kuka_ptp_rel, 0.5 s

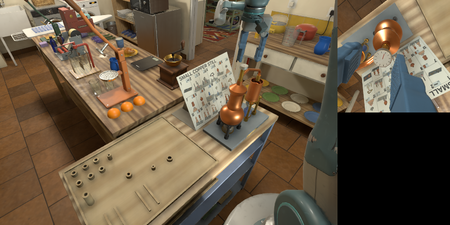R joints 50 24 84 0 71 7, 402 -444 421, 1 -1 -100, 84 54 1, 45. Torso joints 312. Base. Camera 148 234 738, 52 -55 -66, -74 -67 -3

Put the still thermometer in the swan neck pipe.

PTP_REL {A1 0.04, A2 -10.19, A3 13.28, A4 0.03, A5 -2.69, A6 -0.07}
